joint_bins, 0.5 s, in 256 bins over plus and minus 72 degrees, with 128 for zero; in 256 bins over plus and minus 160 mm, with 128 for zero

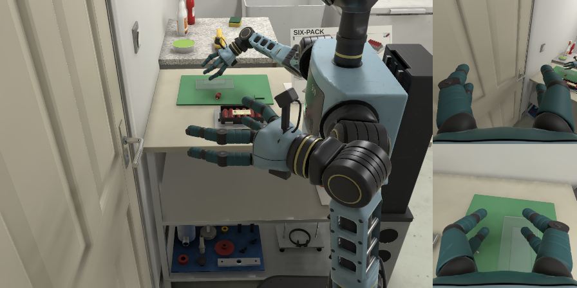R joints -6 58 41 51 94 -71 18, 417 -702 95, 78 15 -60, 18 -98 0, 56, tips 19 -36 131, 19 36 131, -19 37 131, -19 -37 131. L joints 6 45 69 133 -66 87 -99, 328 338 473, 78 -62 -7, -63 -78 -5, 112, tips 19 66 131, 19 -66 131, -19 -66 131, -19 66 131. Torso joints 736. Base. Camera 318 887 817, 3 -82 -57, -100 -3 -1

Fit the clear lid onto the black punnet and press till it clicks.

126 127 130 130 128 128 128 129 128 128 128 128 128 128 128 128 128 128 128 128 128 128 130 128 129 129 128 255 128 128 128 128 128 128 128 128 128 128 128 128 128 171 131 115
